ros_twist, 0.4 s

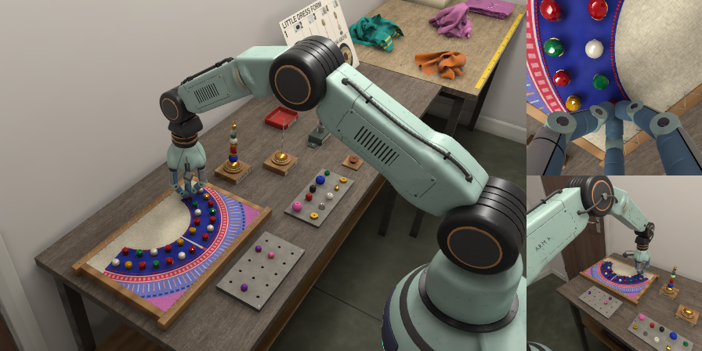R 560 -263 856, -1 0 -100, 99 -15 -1, 0, tips 0 -7 147, 7 4 148, -7 4 148. Base. Camera 244 612 1646, 11 -77 -62, -98 -18 5

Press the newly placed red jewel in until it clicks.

twist: {linear: {x: -0.001, y: 0.000, z: -0.020}, angular: {x: 0.00, y: 0.00, z: 0.00}}
gripper: {position: 0.000}
thumb: {thumb_x: 0.000, thumb_y: 0.001, thumb_z: 0.000}
index: {index_x: -0.003, index_y: -0.003, index_z: -0.001}
middle: {middle_x: 0.002, middle_y: -0.001, middle_z: 0.000}
cmd_vel: {linear: {x: 0.000, y: 0.000}, angular: {z: 0.000}}
